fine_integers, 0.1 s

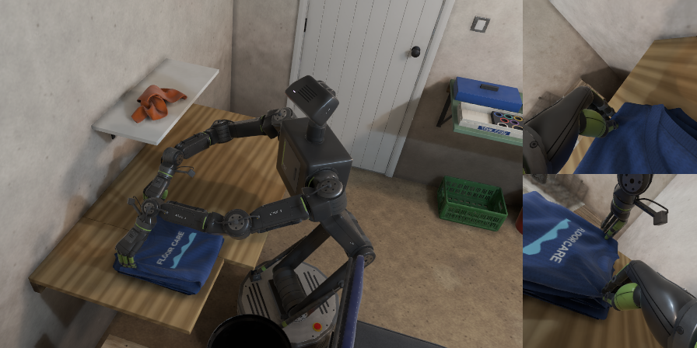R 585 -122 89, 15 15 -98, 67 71 21, 0, tips 15 40 125, 22 50 125, 3 48 126, -13 47 122, -27 49 109. L 711 97 89, 6 6 -100, -85 -52 -8, 0, tips 16 -36 126, 22 -53 126, 3 -51 127, -13 -47 122, -28 -49 110. Base. Camera 628 1110 1327, -27 -71 -65, -95 29 7
58526,-12206,8945,11319,28291,2994,0,1487,4039,12472,2174,4967,12548,333,4769,12585,-1284,4728,12190,-2714,4910,10945,71120,9685,8911,-26707,14925,-404,36,1602,-3643,12559,2181,-5294,12639,276,-5063,12730,-1284,-4679,12196,-2778,-4915,10960,0,0,0

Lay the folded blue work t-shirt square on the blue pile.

59003,-12285,8554,11367,28379,2918,0,2183,8570,9668,1770,2423,11165,558,3441,11795,-1282,4757,12187,-2719,4928,10942,71501,9213,8500,-26686,14920,-439,0,2155,-8598,9561,1773,-2453,11122,541,-3434,11792,-1277,-4727,12183,-2771,-4911,10960,0,1,-4
